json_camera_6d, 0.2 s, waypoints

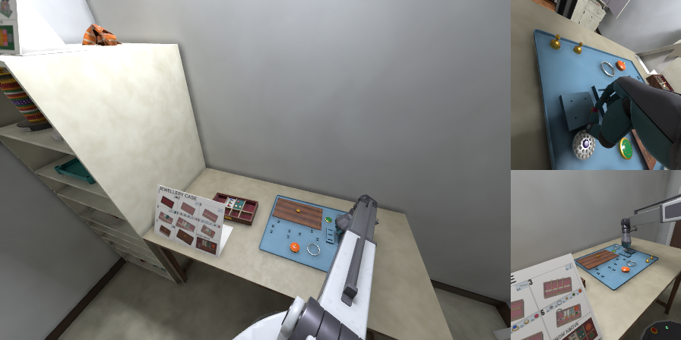R 489 364 989, 2 77 64, -92 26 -30, 0, tips 18 36 104, 19 59 104, 7 32 70, -8 28 64, -17 31 56. Base. Camera 934, 0 -78 -63
{"arm": {"position": [0.489, 0.364, 0.989], "rotation": [0.397, 0.578, -0.713, -0.918, 0.264, -0.297], "gripper": 0.000, "thumb": [0.018, 0.036, 0.104], "index": [0.019, 0.059, 0.104], "middle": [0.007, 0.032, 0.070], "ring": [-0.008, 0.028, 0.064], "little": [-0.017, 0.031, 0.056]}, "base": [0.000, 0.000, 0.000]}

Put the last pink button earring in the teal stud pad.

{"arm": {"position": [0.489, 0.357, 0.983], "rotation": [0.397, 0.578, -0.713, -0.918, 0.264, -0.297], "gripper": 0.000, "thumb": [0.018, 0.039, 0.102], "index": [0.019, 0.055, 0.102], "middle": [0.007, 0.032, 0.071], "ring": [-0.008, 0.028, 0.063], "little": [-0.016, 0.031, 0.058]}, "base": [0.000, 0.000, 0.000]}
